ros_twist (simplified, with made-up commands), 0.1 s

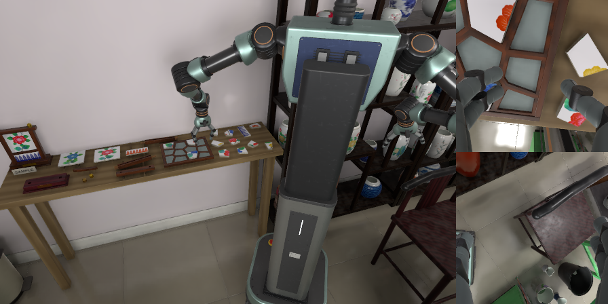R 274 -381 208, 40 -28 -87, 9 -94 34, 126, tips 0 -75 146, 12 74 147, -12 74 147. L 236 560 71, 0 0 -100, 63 -78 0, 63, tips 0 40 146, 12 -39 147, -12 -39 146. Base. Camera -965 67 946, 77 23 -60, 28 -96 0

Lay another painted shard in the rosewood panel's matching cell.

right_twist: {linear: {x: 0.000, y: 0.000, z: 0.000}, angular: {x: 0.00, y: 0.00, z: 0.00}}
right_gripper: {position: 0.126}
right_thumb: {thumb_x: 0.000, thumb_y: 0.000, thumb_z: 0.000}
right_index: {index_x: 0.000, index_y: 0.000, index_z: 0.000}
right_middle: {middle_x: 0.000, middle_y: 0.000, middle_z: 0.000}
left_twist: {linear: {x: 0.246, y: -0.110, z: -0.003}, angular: {x: 0.04, y: -0.01, z: 0.80}}
left_gripper: {position: 0.063}
left_thumb: {thumb_x: 0.000, thumb_y: 0.000, thumb_z: 0.000}
left_index: {index_x: 0.000, index_y: 0.000, index_z: 0.000}
left_middle: {middle_x: 0.000, middle_y: 0.000, middle_z: 0.000}
cmd_vel: {linear: {x: 0.000, y: 0.000}, angular: {z: 0.00}}
